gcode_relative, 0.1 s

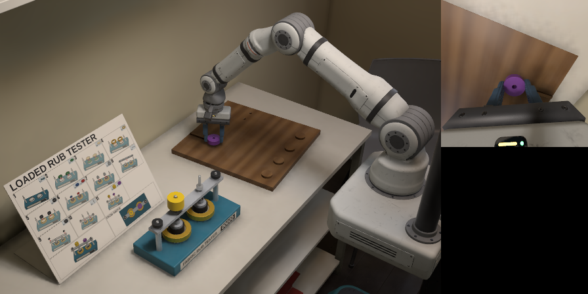R 704 -25 45, 0 0 -100, 87 50 0, 42. Base. Camera -286 1307 1203, 47 -66 -58, -81 -59 1

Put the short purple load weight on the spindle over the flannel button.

G91 G1 X-9.2 Y15.9 Z10.0 A-0.3 B0.2 C-1.3 S32.4
